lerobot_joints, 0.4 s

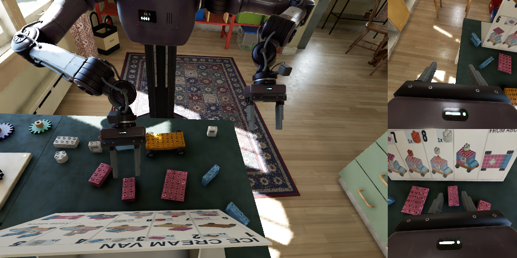R joints 58 30 -67 92 -46 -55 -74, 642 -53 66, 71 9 -70, 12 -99 0, 45. L joints 63 84 -64 124 -54 -31 -58, 534 342 149, 70 6 -71, 9 -100 0, 77. Torso joints 623. Base. Camera 942 61 553, -69 12 -72, 6 99 10
{"right_j1.pos": 57.7, "right_j2.pos": 29.5, "right_j3.pos": -66.7, "right_j4.pos": 92.3, "right_j5.pos": -45.8, "right_j6.pos": -55.3, "right_j7.pos": -74.2, "right_grip.pos": 41, "left_j1.pos": 63.1, "left_j2.pos": 84.4, "left_j3.pos": -64.1, "left_j4.pos": 123.8, "left_j5.pos": -53.8, "left_j6.pos": -31.4, "left_j7.pos": -57.8, "left_grip.pos": 70, "t1.pos": 623.1, "forward.pos": 0.0, "left.pos": 0.0, "turn_left.pos": 0.0}

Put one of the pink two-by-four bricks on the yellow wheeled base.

{"right_j1.pos": 58.1, "right_j2.pos": 29.6, "right_j3.pos": -69.3, "right_j4.pos": 90.0, "right_j5.pos": -41.5, "right_j6.pos": -53.2, "right_j7.pos": -76.9, "right_grip.pos": 41, "left_j1.pos": 63.1, "left_j2.pos": 84.3, "left_j3.pos": -64.1, "left_j4.pos": 123.7, "left_j5.pos": -53.8, "left_j6.pos": -31.4, "left_j7.pos": -57.8, "left_grip.pos": 70, "t1.pos": 623.0, "forward.pos": 0.0, "left.pos": -0.1, "turn_left.pos": 0.0}
